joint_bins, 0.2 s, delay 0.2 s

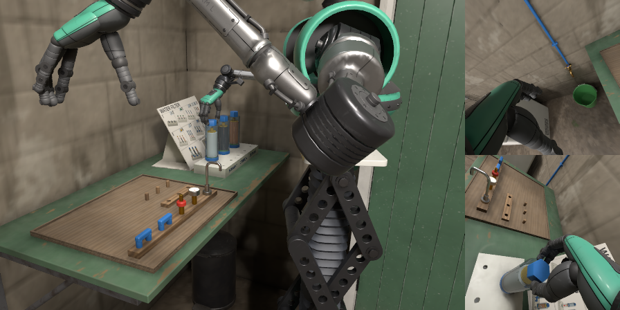R joints -10 67 20 75 100 -79 -71, 378 -556 216, 1 0 -100, 70 71 1, 35, tips 15 21 125, 24 72 126, 7 70 126, -10 40 66, -22 39 60. L joints 21 70 16 112 72 -96 15, 419 426 462, 0 0 -100, -100 0 0, 96, tips 15 12 123, 21 -106 124, 4 -106 125, -13 -107 122, -28 -104 102. Torso joints 433. Base. Camera 173 944 542, 7 -95 -30, -100 -8 1

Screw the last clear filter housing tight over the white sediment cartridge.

94 110 159 168 83 160 217 46 129 138 125 128 123 127 128 123 126 128 128 127 129 128 126 128 128 128 128 128 128 128 255 128 128 128 128 128 128 128 128 128 128 128 128 128 128 128 128 128 128 128
